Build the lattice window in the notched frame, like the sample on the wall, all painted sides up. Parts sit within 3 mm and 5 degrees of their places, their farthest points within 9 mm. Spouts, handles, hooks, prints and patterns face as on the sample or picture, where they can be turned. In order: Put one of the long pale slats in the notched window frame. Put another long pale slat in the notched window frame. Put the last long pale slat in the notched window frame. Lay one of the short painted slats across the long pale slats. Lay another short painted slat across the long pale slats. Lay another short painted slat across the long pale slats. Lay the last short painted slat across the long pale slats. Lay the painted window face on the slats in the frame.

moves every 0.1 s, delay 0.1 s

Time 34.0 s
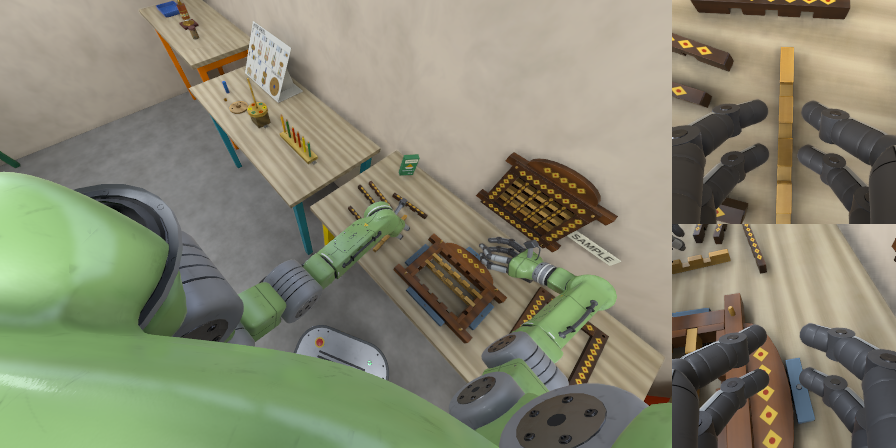C561 R623685331458558570586500551023t518481647i518519647m482519647r482480646e585631247 L553699359536584540575500434023t518520647i518481646m482481647r482519647e478627280

L500513499
hold
L499502499
hold
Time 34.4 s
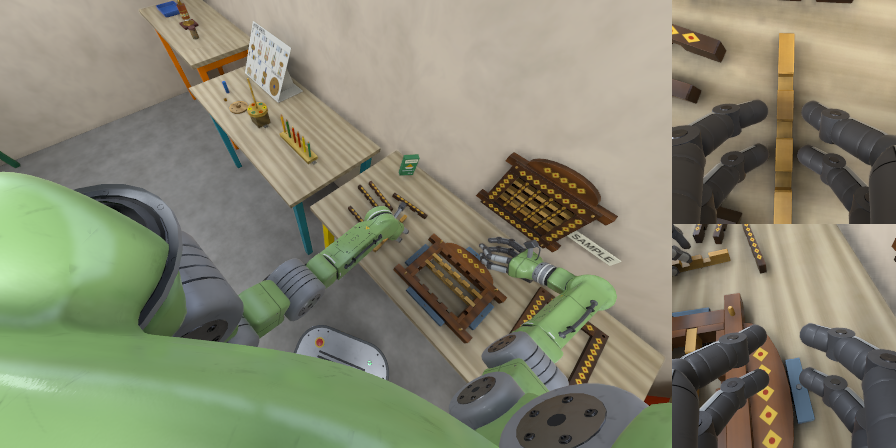C561 R623685331458558570586500551023t518481647i518519647m482519647r482480646e585631247 L553704358535585540575500434023t518520647i518481646m482481647r482519647e479628281

hold
Lt500495500i500505500m500509500r500491500
Lm500515495r500485495
Lm500516494r500485494
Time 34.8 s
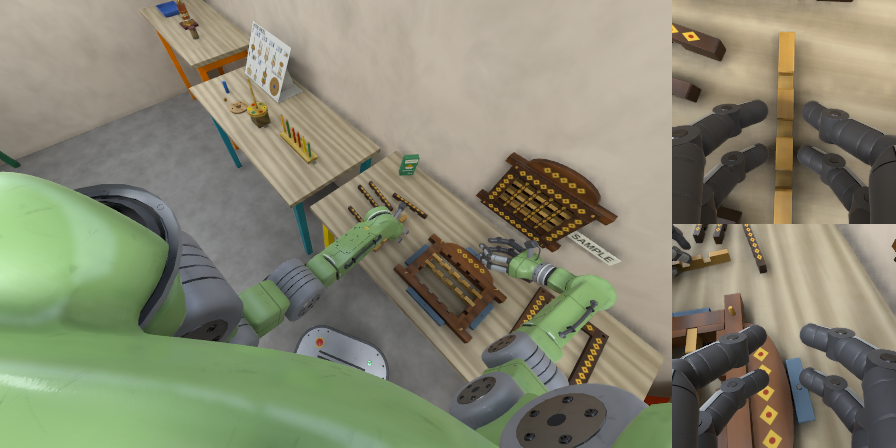C561 R623685331458558570586500551023t518481647i518519647m482519647r482480646e585631247 L553704358535585540575500434021t518518647i518481646m482483647r482517647e479628281

Lm500516493r500484493
L499499500m500516493r500484493
hold
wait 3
L499484499
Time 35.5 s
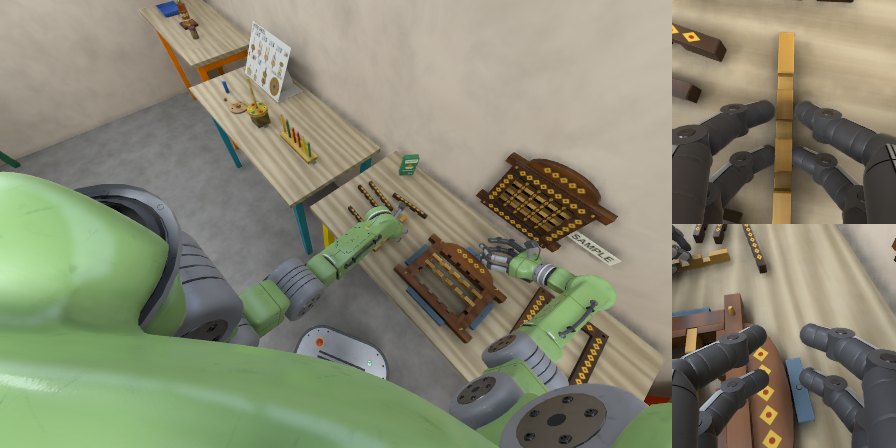C561 R623685331458558570586500551023t518481647i518519647m482519647r482480646e585631247 L553704358535585540575500434014t518515647i518485646m482488646r482512645e479628281

L499469498
L502457495500504500500
L505458489500509500500
L509469483500514500500
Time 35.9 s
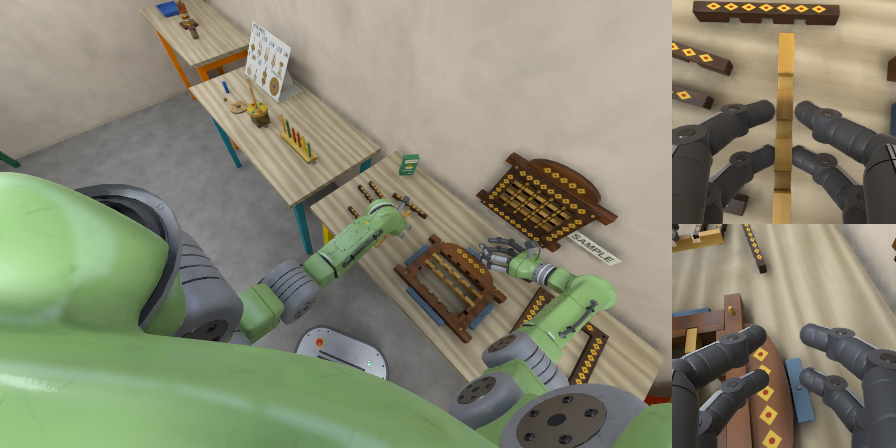C561 R623685331458558570586500551023t518481647i518519647m482519647r482480646e585631247 L554692357536585539572500431014t518515647i518485646m482488646r482512645e478626279

L511484479500518500500
L513494477500520500500
L513498477500521500500
L513500476500521500500
